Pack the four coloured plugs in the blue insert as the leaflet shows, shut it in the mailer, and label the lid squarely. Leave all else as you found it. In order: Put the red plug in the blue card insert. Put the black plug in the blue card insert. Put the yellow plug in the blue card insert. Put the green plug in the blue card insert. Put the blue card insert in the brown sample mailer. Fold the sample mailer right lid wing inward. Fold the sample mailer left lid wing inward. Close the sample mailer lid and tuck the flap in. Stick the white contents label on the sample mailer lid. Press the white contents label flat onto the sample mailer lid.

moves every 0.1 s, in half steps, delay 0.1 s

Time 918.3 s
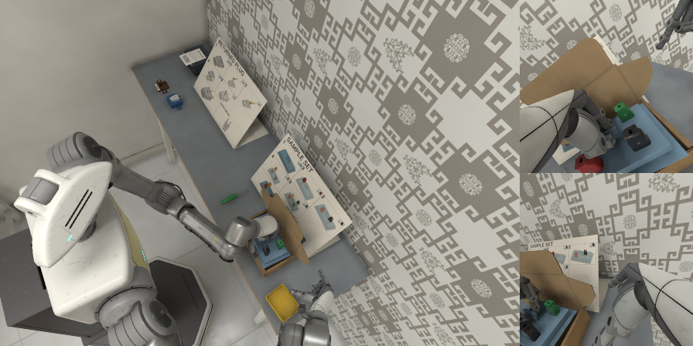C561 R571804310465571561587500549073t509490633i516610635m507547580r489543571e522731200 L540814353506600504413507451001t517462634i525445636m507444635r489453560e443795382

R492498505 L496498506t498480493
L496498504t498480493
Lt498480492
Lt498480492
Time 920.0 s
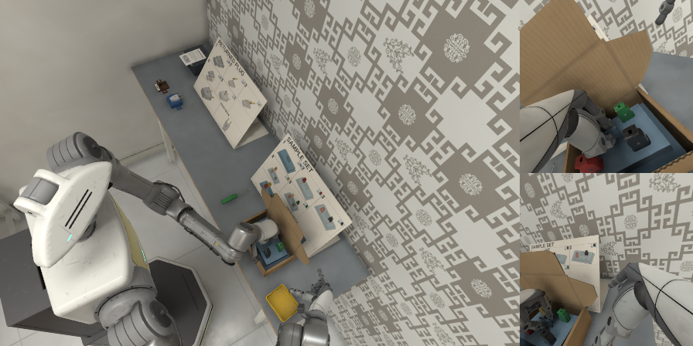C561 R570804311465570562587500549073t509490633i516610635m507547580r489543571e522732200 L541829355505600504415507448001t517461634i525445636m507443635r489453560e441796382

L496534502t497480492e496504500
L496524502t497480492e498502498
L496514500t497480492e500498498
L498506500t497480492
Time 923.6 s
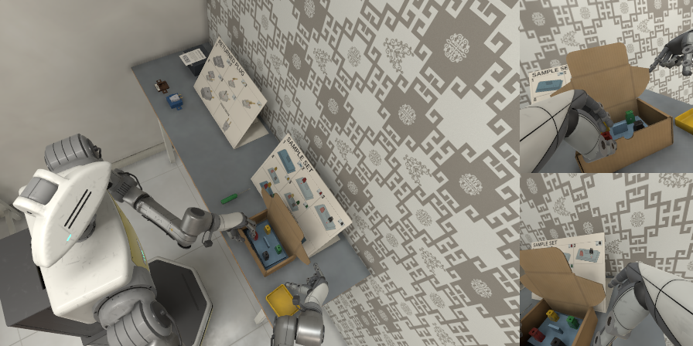C561 R567806317465571561587500549073t509490633i516610635m507547580r489543571e520739202 L520823355545586477417531454022t515469634i525430636m507430635r489457571e400803396

R480508529 L500528502
R482506521 L498526500
R487504515502500500500 L498522500
R491502507i500503499 L498514500
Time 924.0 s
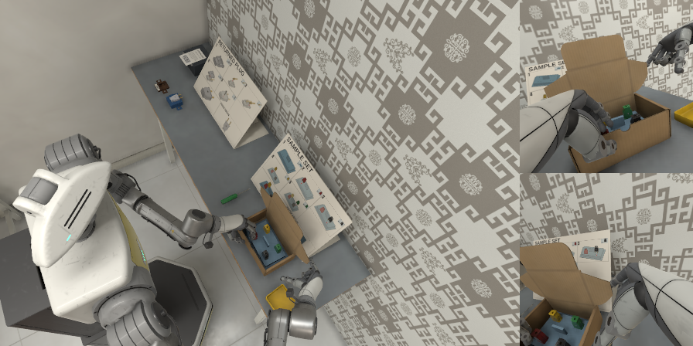C561 R564808322466571562588500548073t509490633i516610635m507547580r489543571e517748204 L521828355545586476417531454022t515469634i525430636m507430635r489457571e398803395

L498508502
L496504502
Ri500501500
hold
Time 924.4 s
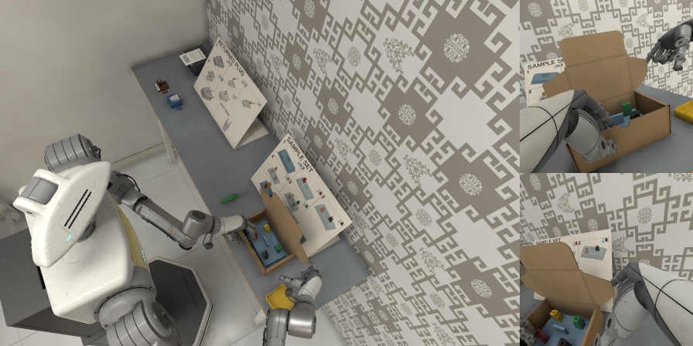C561 R563808322466571562588500548074t509490633i516613634m507547580r489543571e517750204 L521830355545586476417531454022t515469634i525430636m507430635r489457571e398803394

L498498500
hold
Ri500499500
R498498500
L498498500
R498498500
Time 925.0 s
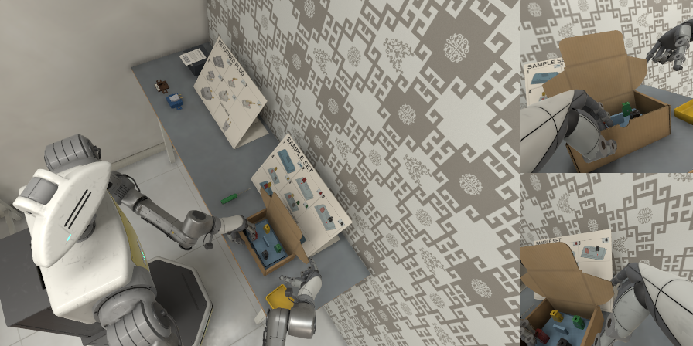C561 R563808322466571562588500548073t509490633i516612634m507547580r489543571e517750204 L521830355545586476417531454022t515469634i525430636m507430635r489457571e398803394

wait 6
Li500503499m500501500
L498498502502500500500t501496500i500506499m500505500
Li500506500
L498498500m500505500
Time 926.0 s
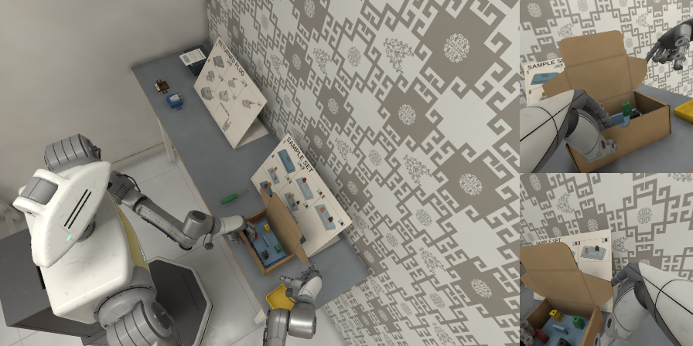C561 R564808322466571562588500548073t509490633i516612634m507547580r489543571e517749204 L521830355545586477417531454017t516467634i525434635m507433635r489457571e398803394

Lt500497500i500504500m500505500
Lt500497501i500506500m500505500
Lt500497501m500505500
Lt501496500i500506500m500505500
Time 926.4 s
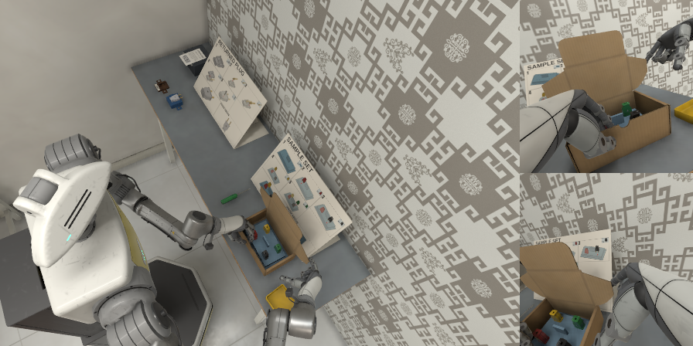C561 R564808322466571562588500548073t509490633i516612634m507547580r489543571e517749204 L521830355545586477417531454007t516463635i525440636m507439635r489457571e398803394

L498500502t501494500m500505500
L498504502t501496500i500502500m500504500
L498504500t501493498i499504498m500502499r500500499
L498504500t501487495i498507497m500503497r500500497
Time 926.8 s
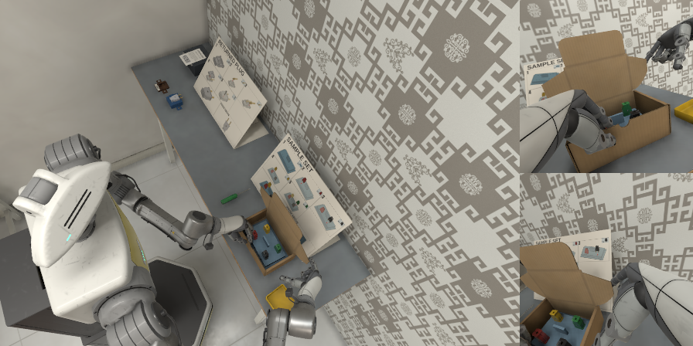C561 R563808322466571562588500548073t509490633i516612634m507547580r489543571e517749204 L521831355545586477417531454001t517460635i526443636m507444636r489457571e398803394

Lt502483493i497510496m499506496
Lt501484494r500500497
Lt501484494i498511496r500500497
Lt501484494r500500497
L498502502t501484494r500500497
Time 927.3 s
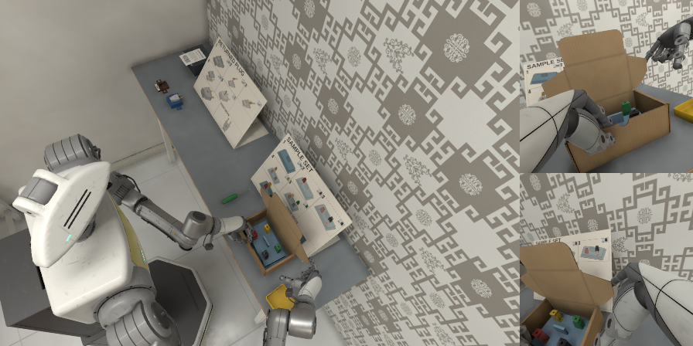C561 R564808322466571562588500548073t509490633i516612634m507547580r489543571e517749204 L521831355545586477417531454000t517458634i525443636m506445634r489457567e398804394

L498504502t501484494r500499497
Lt501484494r500499497
Lt501484494i496512495r500499497
L498504502t501485494r500499498
Lt501485494r500499498
Lt501485494r500498499
R492498499 L498504502t500485495
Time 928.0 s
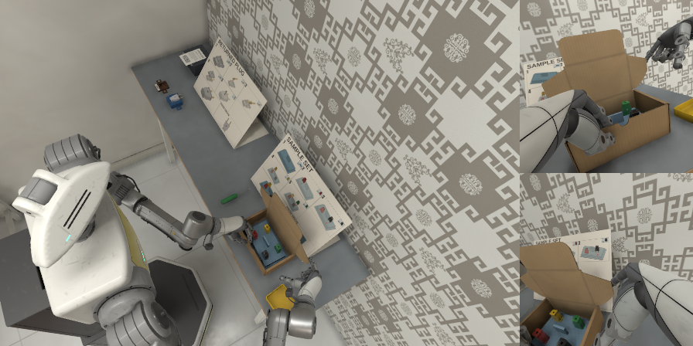C561 R563808322466571562588500548073t509490633i516612634m507547580r489543571e517749204 L521831355545586476417531454000t517458634i526443636m506445634r489455561e398804394

R484498495 Lt500485495
R473498490 Lt500485495
R461500485498500502500 Lt500484495
R455502487 Lt500484495
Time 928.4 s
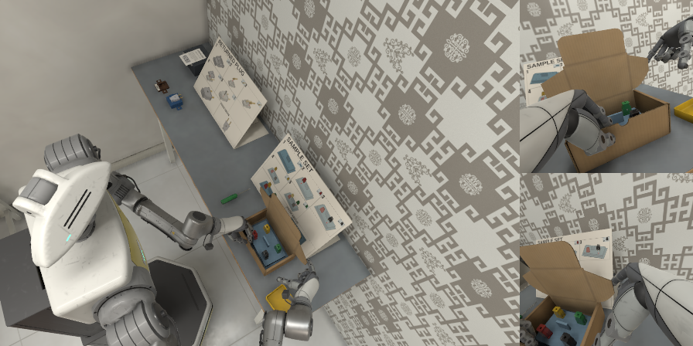C561 R560808320466571562588500548074t509490633i516612634m507547580r489543571e515750202 L521831355545586476417531454000t517458634i526443636m506445634r489453561e398804394

R450502492500500500500 Lt500485495m500505498
R446502502i501499501 Lt500484494
R445500516i501497501 Lt500484494
R450498532e479536509 Lt500485494
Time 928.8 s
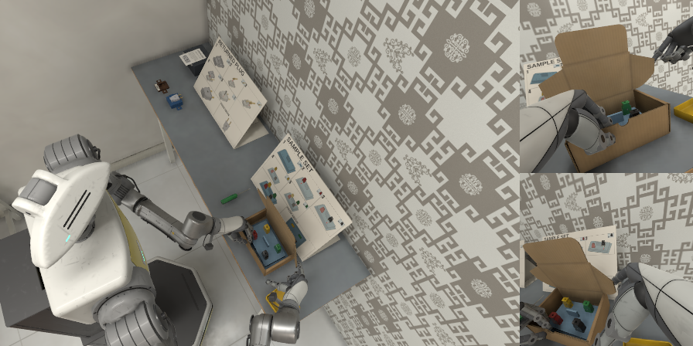C561 R550809319466571562588500548075t509490633i515616633m507547580r489543571e507754199 L521831355545586476417531454000t517458634i526443636m507445635r489453561e398804394

R454496547i502495501 Lt500485494
R468494556i502496501 Lt500485495
R480492561i502496502 Lt499485495
R493492564i502495502 Lt499485495
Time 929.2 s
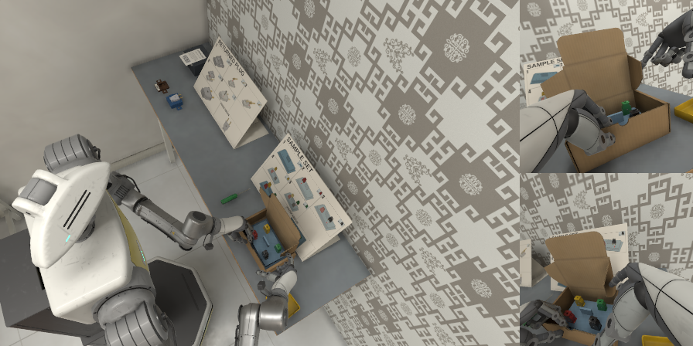C561 R543808328466571562588500548073t509490633i516611634m507547580r489543571e504763203 L521831355545586477417531454000t517458634i526443636m507445635r489453561e398804394

R507496563i502493502 Lt499485495
R522498558i502494502 Lt499485495i497513495
R530500552i502496501 Lt499485495
R531502540 Lt499486495
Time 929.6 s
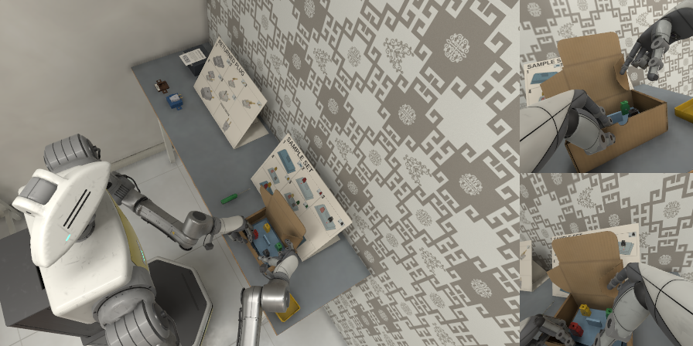C561 R545808340466571562588500548069t509490633i517604636m507547580r489543571e508770213 L521831355545586477417531454000t517458634i526443636m507445635r489453561e398804394

R526500528 Lt499486495
R515500513i500502500 Lt499486495
R504498506 Lt499486495i496514494
Ri499503499 Lt499486495
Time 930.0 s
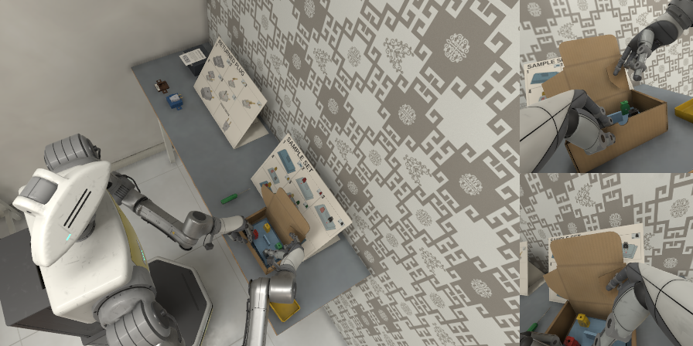C561 R550808345466571562588500548068t509490633i518601637m507547580r489543571e513771219 L521831355545586477417531454000t517458634i526443636m507445635r489453561e398804394

Lt499486495
Ri499504499 Lt499486495m500504498
Ri499504499 Lt499486495
Lt499486495
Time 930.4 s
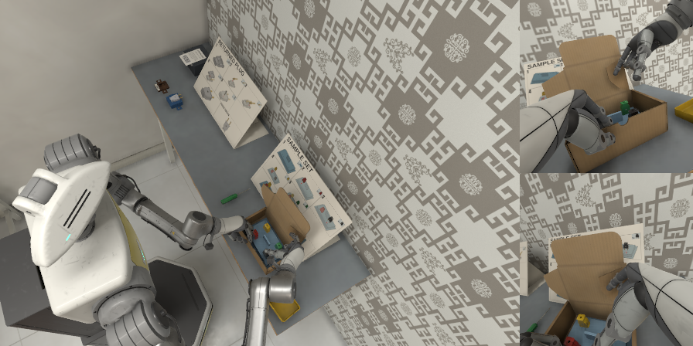C561 R550808346466571562588500548069t509490633i517602637m507547580r489543571e513771220 L521831355545586477417531454000t517458634i526443636m507445635r489453561e398804394

Ri499503499 Lt499486495
Lt498486495
Ri499502500 Lt498486495
R492500493 Lt498486495
R483500485 Lt498486495
R468498470 Lt498486495
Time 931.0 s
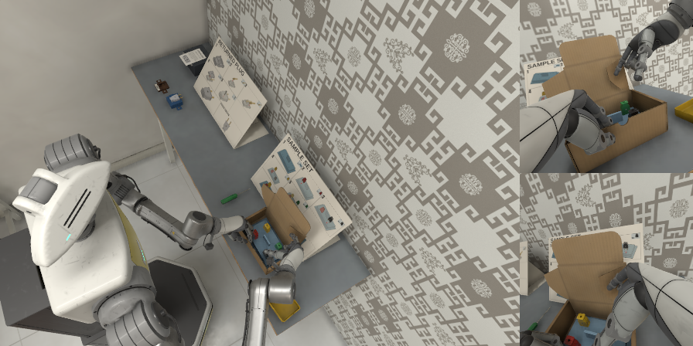C561 R550808345466571562588500548069t509490633i516603636m507547580r489543571e513771219 L521831355545586477417531454000t517458634i526443636m507445635r489453561e398804394

R455496455 Lt498486495
R460496439 Lt498486495
R477498430e474458438 Lt498486495i496514494
R503500428i500505499e492442441 Lt498486495
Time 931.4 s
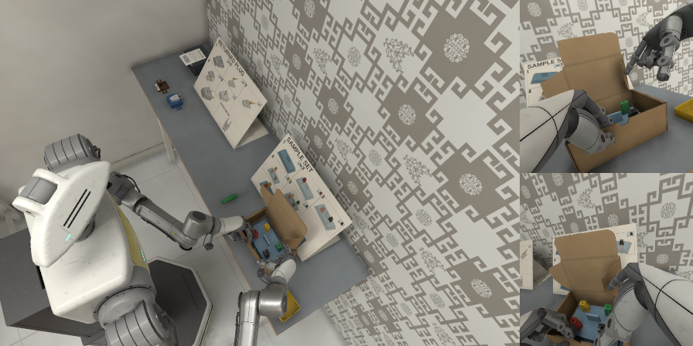C561 R542808334466571562588500548070t509490633i516604636m507547580r489543571e506769210 L521831355545586477417531454000t517458634i526443636m507445635r489453561e398804394

R523500429i500507498e504434448 Lt498486495
R530500442i500507498e511442463 Lt498486495
R527498458e514452475 Lt498486495
R516498477e511472489 Lt498486495
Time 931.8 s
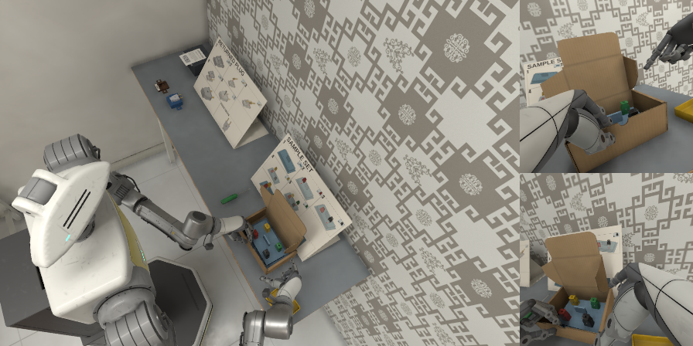C561 R547808320466571562588500548073t509490633i516611634m507547580r489543571e505757199 L521831355545586477417531454000t517458634i526443636m507445635r489453561e398803394

Re504488496 Lt498486495m499503499
Lt498486495
Lt498486495
Lt498486495i496515494m500504498
L498504500t498486495
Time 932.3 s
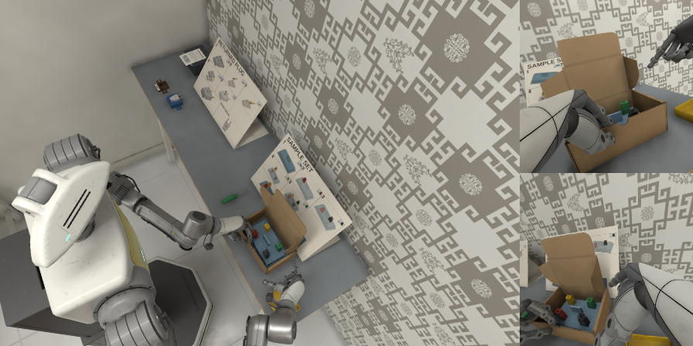C561 R549808318466571562588500548074t509490633i516612634m507547580r489543571e506754198 L521831355545586477417531454000t517458634i525443636m507445635r489453561e398803394

Lt498486495
Lt498486495
Lt497486495
R498498500 Lt497486495
Lt497486495
Lt497486495
Lt497486495
Lt497486495
Lt497486495
Lt497486495m500503499
Lt497486495
Lt497487495
Lt496487495
Lt496487495
Lt496487495
Lt496487495
Rt500503501i500496501 Lt497488496i497513495
R488498497t501506501i500491502 Lt498494499i499506498m500501500
R477498490t501509501i500489501 Lt500501500i500499500m500499500
R465500487498500494500t502511500i501489500 L496502500
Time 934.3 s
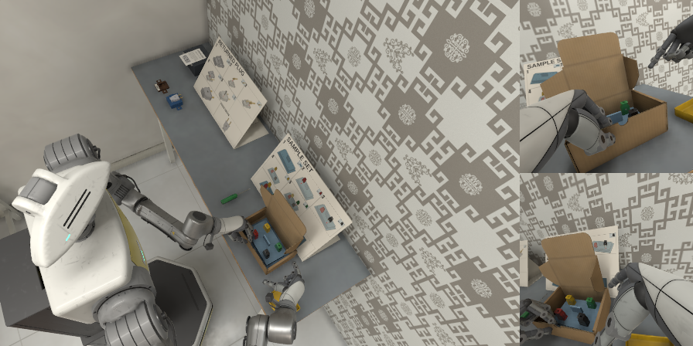C561 R548808318466571562588500548069t509493634i516608635m507547580r489543571e506754197 L521831355545586477417531454000t517459634i525443636m507445635r489453561e398803394

R457504491497500488500t501510500i500490500
R454506503494500477500t501509500i500490500 L494492502t500501500i500500499m500499500
R455508517490500469500t502509500i500489500 L492484503t500502500i500499500m500498500
R461512535487500461500t502510500i500489500 L487472509t499506500i500494499m500493500r500501502
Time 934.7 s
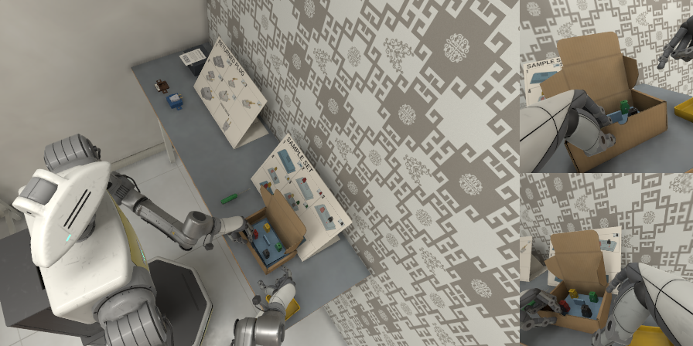C561 R541809316472575560587494548049t511505634i516594636m507547580r489543571e496760195 L520831355545586477417531454002t517460634i525441636m507443635r489453561e398803394

R470516548487500459500t502509500i500489500 L483462513t498509500i500487500m500489500r500502505
R476520558489500463500t502509500i500490500 L482456527494500502500t498511500i500487499m500487500r500501506
R477526563492500473500t501509500i500489500e465574566 L481454545488500503500t498511500i500489499m500488500r500501506e492484556
R480526561495500484500t501508500i500494500e478558561 L479452567480500505500t498511500i500491500m500489500r500501505
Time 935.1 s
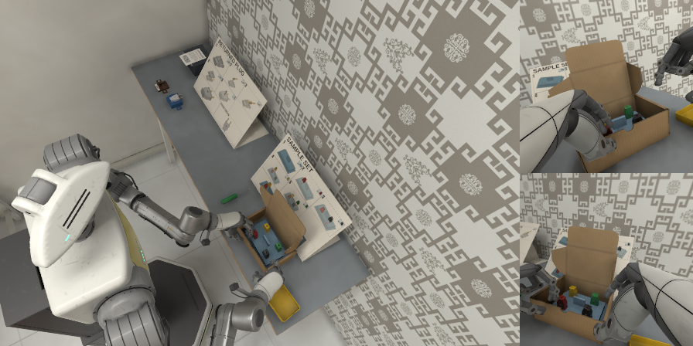C561 R535813325494585552583475550030t513517634i516580636m507547580r489543571e483778205 L518824358545586475417530454022t515469634i525429636m507432635r489455565e396802397

R482526555499500492500t501508500i500494500e484546555 L478452587471500506500t498511500i500491500m500489500r500501504
R485520543t501509500i500495500 L479452599467500508500t498512500i500490500m500489500
R488516529t500501499i500495499 L478452605465500508500t498512500i500490500m500489500
R493508516t500499500i500498500 L488456605467500508500t498511500i500489500m500489500
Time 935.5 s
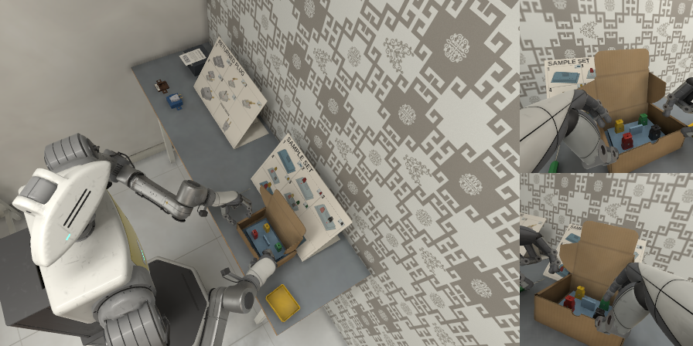C561 R532818336501586551581469550016t515527634i516572636m507547580r489543571e479788216 L514814374541582459416517449048t513482634i525418635m507418635r489456571e391795416

Rt500501500 L505462599469500506500t498511500i500489500m500489500e495426602
Rt501503500 L520472584478500504500t498511500i500489500m500489500
Rt501505500 L529480568486500503500t498511500i500489500m499489500
Rt500506499i500493498m500500499 L531488544492500501500t498511499i500490500m499489500
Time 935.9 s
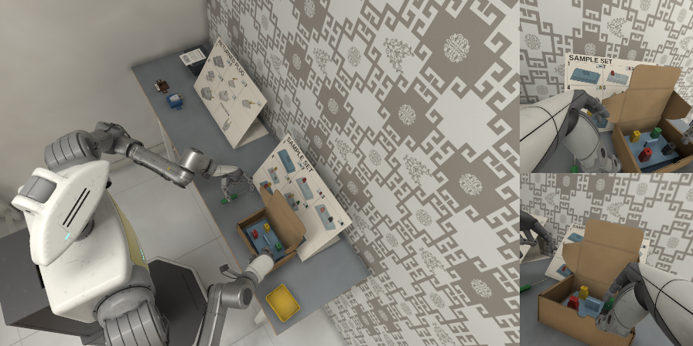C561 R531820338501586551581469550014t515528634i517570636m507547580r489543571e478790218 L514806394538573443415503447077t511497634i525404635m507404635r489456571e389781436

Rt500501500i500500499 L528494526t499510499i500490500m500489500
Rt500500501i500501500m500501500 L517498511t499506499i500491499m500491500
Rt500499501m500500501 L506498504
hold
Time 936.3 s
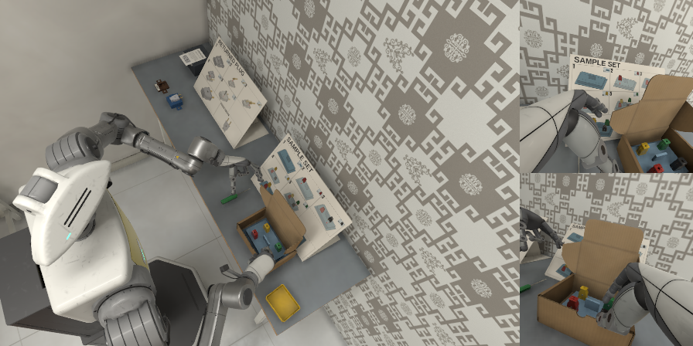C561 R532820338501586551581469550010t515532634i517568635m507547580r489543571e478790218 L520805401537571440415500448104t509510633i526390635m507390635r489456571e394776441

hold
L498500498
hold
R500498498
R500500496 L498500496
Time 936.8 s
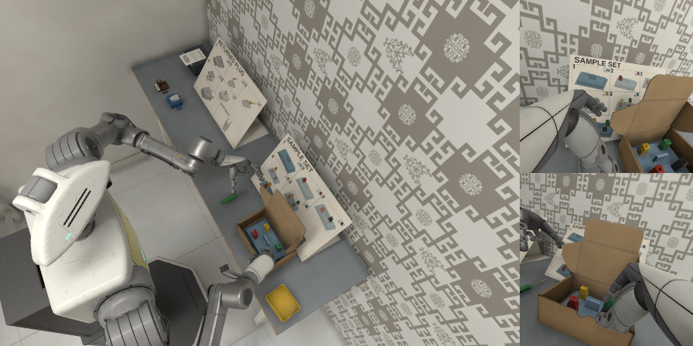C561 R532820338501586551581469550011t515531635i517569635m507547581r489543571e478790218 L520805401537571440415500447104t509510633i526387635m507388635r489456571e394776441

hold
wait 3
Li498500500m499510500
Li495500500m498534492
Li493500500m499560465
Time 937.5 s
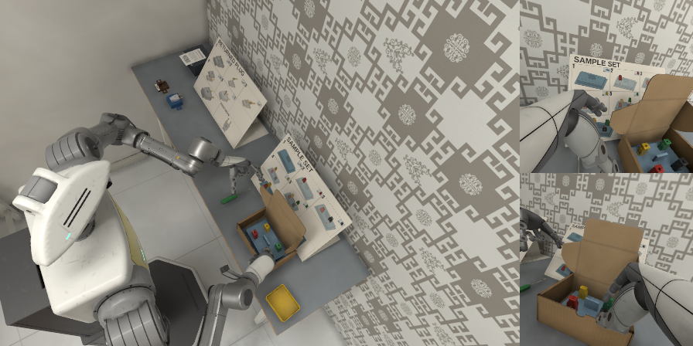C561 R532820338501586551581469550011t515531635i517569635m507547581r489543571e478790218 L520805401537571440415500447104t509510633i525387635m506390635r489456571e394777441

Li493501500m501551449
Lm502527457
Li498500500m501506479
Lm500501493
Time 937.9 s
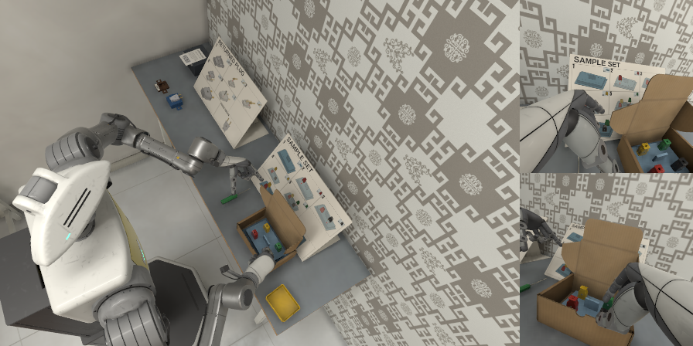C561 R532820338501586551581469550011t515531635i517569635m507547581r489543571e478790218 L520805401537571440415500447074t509510633i517388634m506452587r489456571e394777441

hold
L500500498m500500499
R498504500 L500502494
R496510500 L503504486
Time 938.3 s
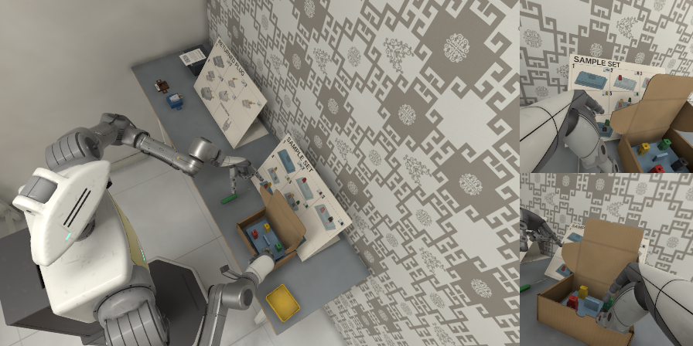C561 R532820338501586551581469550011t515531635i517569635m507547581r489543571e478790218 L520805401537571440415500447073t509510633i516388634m506453580r489456571e394777441

R496516502498500498500 L508508478500498500500
R496522502 L512510473
R496528500 L512510471
R496530500 L510508473
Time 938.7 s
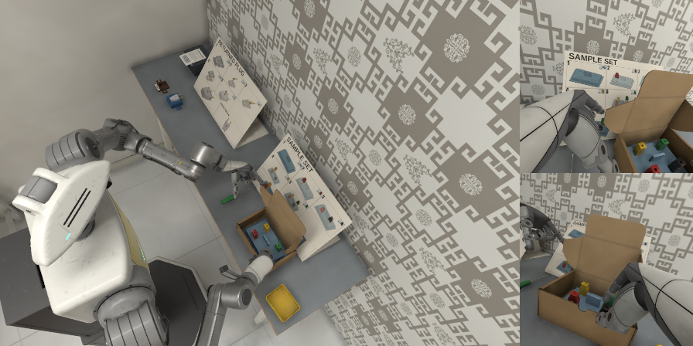C561 R531824338502587550581469551011t515531635i517569635m507547581r489543571e476791219 L522807396538571440415500447073t509510633i516388634m506453580r489456571e396780437

R498526500 L508506478
R498520500 L505502486
R498514500
R498510498
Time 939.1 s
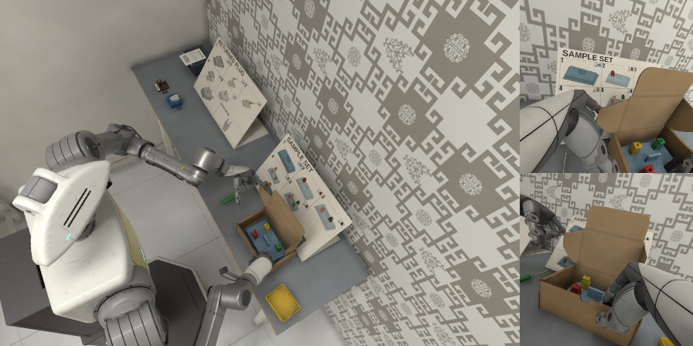C561 R531829338502586550580469551011t515531635i517569635m507547581r489543571e473792220 L524808393538571440415500447073t509510633i516388634m506453580r489456571e398783434

L498500498
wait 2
L498498500
hold
R498498500
L496496500
hold
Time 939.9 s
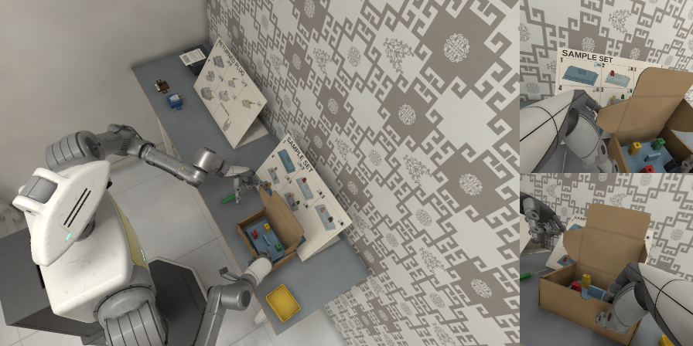C561 R531830338502587550581469551011t515531635i517569635m507547581r489543571e473793221 L524809392538571440415500447073t509510633i516388634m506453580r489456571e399784434

R498498500 L498498502
hold
hold
Rt501504500i500498500 L498498498
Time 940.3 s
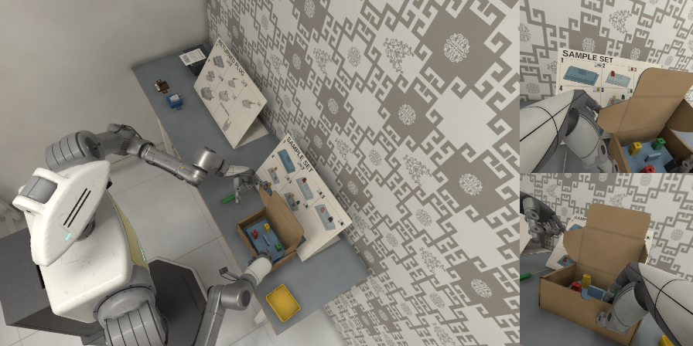C561 R531830338502587550581469551011t515531635i517569635m507547581r489543571e473793221 L524808393538571440415500447073t509510633i516388634m506453580r489456571e398783434

R498498498502498500500t501507500i500495500
hold
Rt501506500i500495500
Rt501505500i501495500
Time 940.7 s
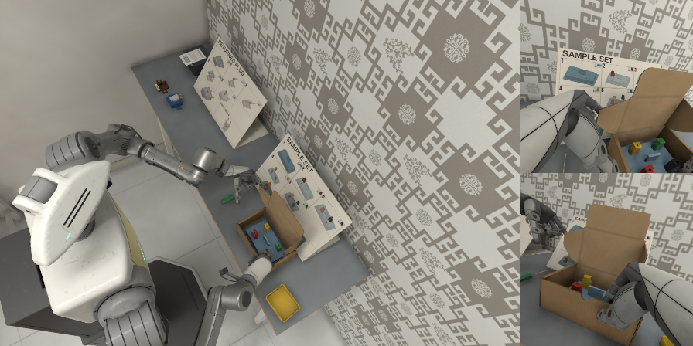C561 R531830338501586551580469551002t516538635i517565635m507547581r489543571e473793220 L524808393538571440415500447073t509510633i516388634m506453580r489456571e398783434

Rt501503500i501495500
Rt500500499i501495500
R498502500i500495500
R498506500t500502500i500496500
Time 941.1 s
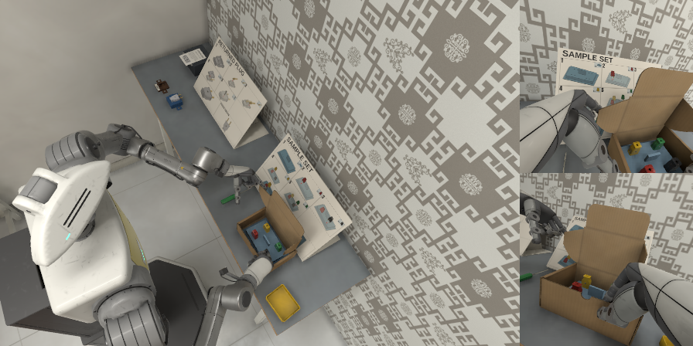C561 R531830338501586551580469551000t517540634i518559636m507547581r489543571e473792220 L524808393538571440415500447073t509510633i516388634m506453580r489456571e398783434

R498508500t501507499i501496498m500500499
R498508500t501513496i502490495m500500497r500501497
R498506498t502518493i503485492m500500496r500500497
Rt501516494r500500497
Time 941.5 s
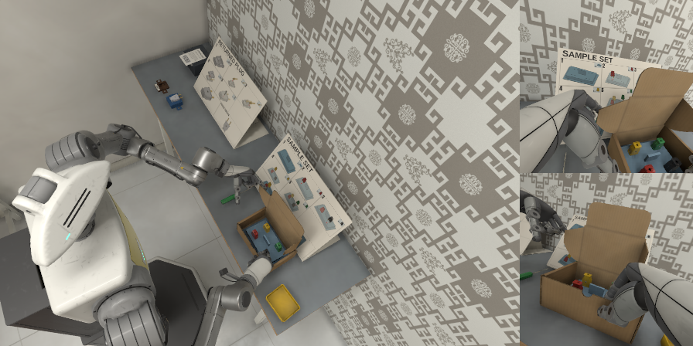C561 R531832338501586551580469551000t517543634i518558635m507547579r489544569e472793221 L524808393538571440415500447073t509510633i516388634m506453580r489456571e398783434

R500502500t501514495i503484493m500500497r500500497
Rt501513495m500500497r500500497
R500502500t501514495m500500497r500500497 L496498498
R500504500t501514495m500500497r500501497 L490498493
Rt501513495m500500497r500501497 L481498487
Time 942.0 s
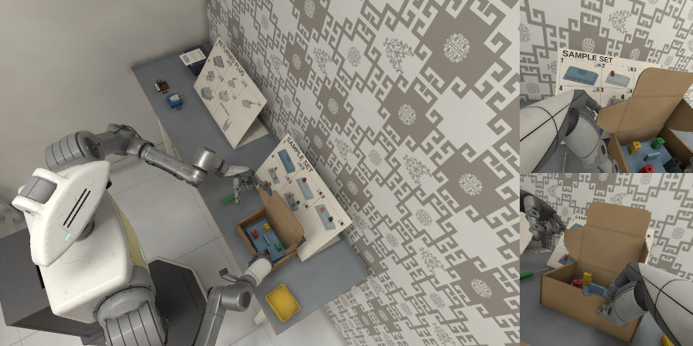C561 R531832338501586551580469551000t518544633i520558635m507547574r489544565e472793221 L524808392538571440415500447073t509510633i516388634m506453580r489456571e398783434

Rt501513495m500500497r500501497 L472500478
R498506500t501513495m500500497r500501498 L466500471e477506490
Rt501513495m500501497r500501498 L466500467e477508486
R500504500500500500500t501513495i500485494r500501499 L471500462
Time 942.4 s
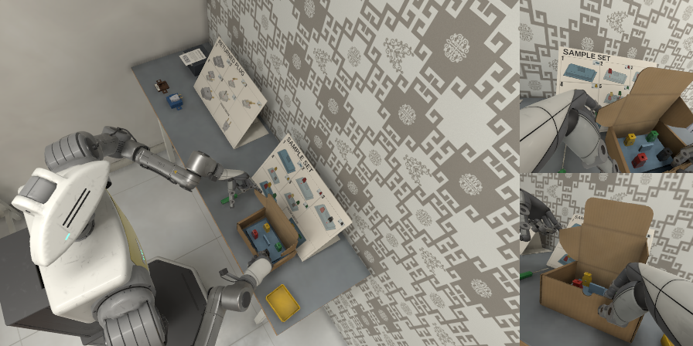C561 R531832338501586551580469551000t518544633i520558635m507547570r489545561e472793221 L518809388538571440416500446073t509510633i516387634m506453580r489456571e394785432

L480500450
R500506500t502513495i502484493m500501499r500501500 L492496441
L510494439i501502501
R500506500 L526494442i502503501
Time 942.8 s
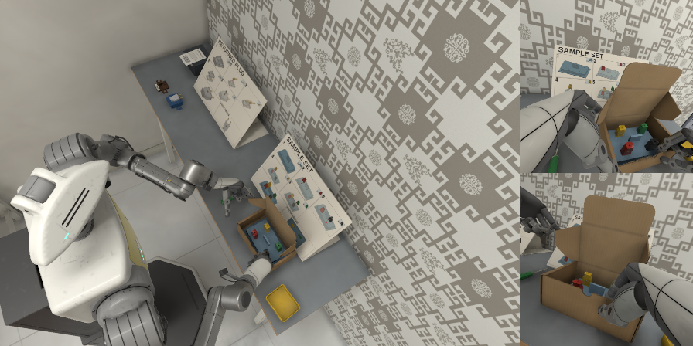C561 R531832338501586551580469551000t518544633i518558635m507549568r489546560e472793221 L515808378538571441416500446074t509510633i515386633m506453580r489456571e392789425

L538494449
L547494457e562512478
R498506500t501512496i501484494 L556496470i503503502
L559500484
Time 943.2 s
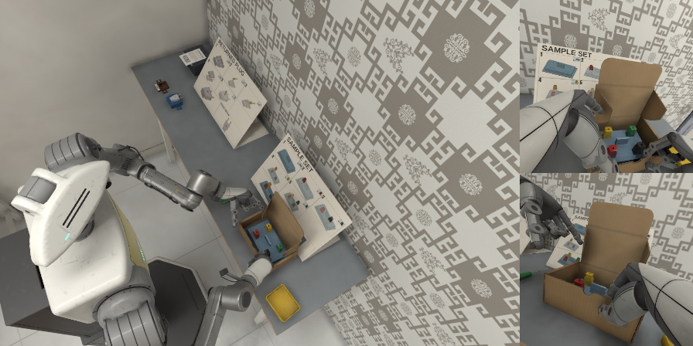C561 R531832338501586551580469551000t518545633i519559635m507549568r489547560e472793221 L523808369538571440416500446073t509510633i515388634m506453580r489456571e401794418

Rt501512496i502483493 L560502496
L556504506
R498508500 L543504511i501497499
L527502512i500495499
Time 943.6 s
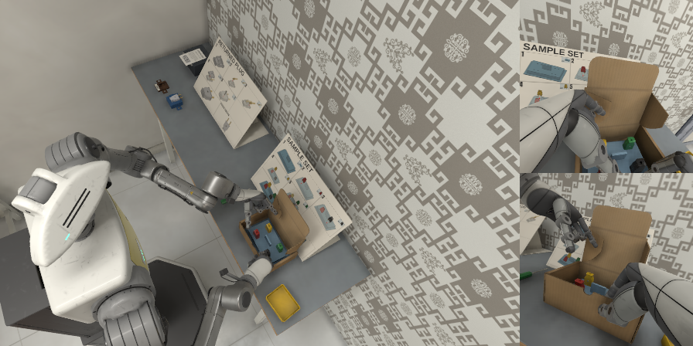C561 R531832338501586551580468551000t518545633i517559635m507549568r489547560e472793221 L535809368537571440415500447071t509510633i518393636m506453580r489456571e413794417

R496506500 L512500507i500494498
Rt501511496i503484493 L504500502i499493498
Rt501511496 Li499493498
Rt501511496 Li499493498
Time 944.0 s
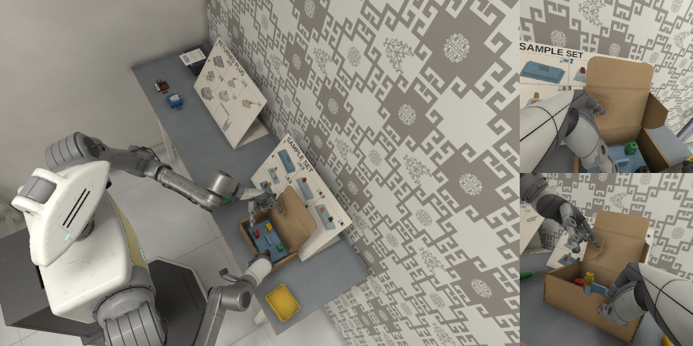C561 R531832338501586551580468551000t518546633i518559635m507549568r489547560e472793221 L538809370538571440415500447072t509510633i518390635m506453580r489456571e416793417

Rt501511496
R498508500t500510496 Li499494497
Rt500510496i503483493
Rt500510496 Li498494497
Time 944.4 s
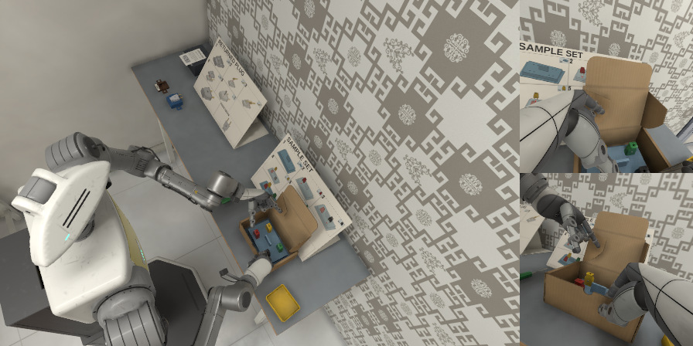C561 R531833338501586551580468551000t518546633i518559635m507549568r489547560e472793221 L538809370538571440415500447072t509510633i517389635m506453580r489456571e416793417

Rt500510496
Rt500510496 L496498500i499492497
Rt500510496 L484498497
Rt500510496i503482493 L469496492i499492497
Rt500511497 L447496488e460506503
